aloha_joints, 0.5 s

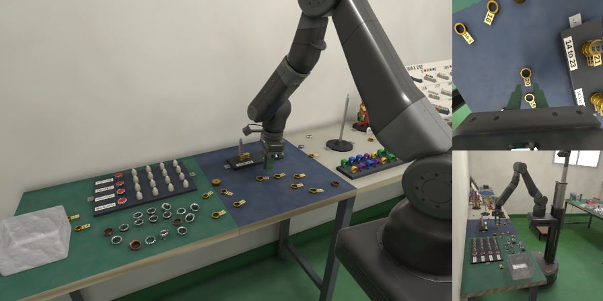R joints -23 49 92 7 37 116, 527 149 844, 1 8 -100, 99 -13 0, 24. Torso joints 485. Base. Camera -235 500 1358, 86 -23 -47, -27 -96 -3
[-0.409, 0.861, 1.598, 0.119, 0.638, 2.020, 0.22, 0.485, 0.000, 0.000, 0.000]

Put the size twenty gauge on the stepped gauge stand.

[-0.412, 0.876, 1.602, 0.125, 0.618, 2.015, 0.22, 0.485, 0.000, 0.000, 0.000]
